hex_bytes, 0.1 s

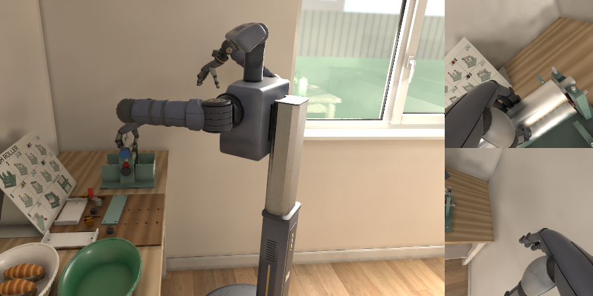R -62 314 1798, 0 100 0, -86 0 50, 96, tips 15 -12 123, 21 106 124, 4 106 125, -13 107 122, -28 104 102. L -420 569 1534, 0 100 -1, 100 0 7, 33, tips 15 -22 124, 22 -71 125, 4 -71 125, -12 -71 122, -27 -70 109. Base. Camera 731, 1 34 94, 100 -4 0

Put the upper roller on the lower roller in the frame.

8008008008008008000008008008008008008008008008008008008008008008008007FB885800800800CDB7FC8398338087D481E7FD7EC80D800800800800800800800800800
